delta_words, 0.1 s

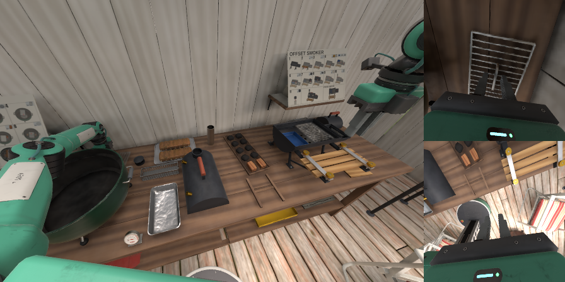R 388 230 304, 1 100 0, 100 -1 7, 18. L -617 643 576, 0 100 -8, -13 8 99, 30. Base. Head 6 41. Camera 674, 0 66 75, 100 0 0

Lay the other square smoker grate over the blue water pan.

R right 0 L left 1 close 30 B500500500 E500500
